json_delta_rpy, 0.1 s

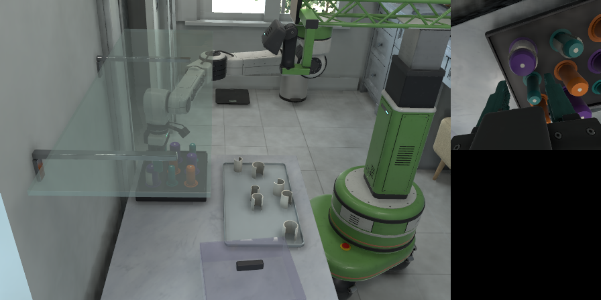R 859 386 124, 0 1 -100, -10 -99 -1, 52. Base. Camera 679 1599 929, -2 -85 -53, -100 1 3

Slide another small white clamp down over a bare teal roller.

{"arm": {"position": {"x": -17.8, "y": 1.1, "z": 3.2}, "rotation": {"roll": 0.2, "pitch": -0.2, "yaw": 4.1}, "grip": 0.45}}
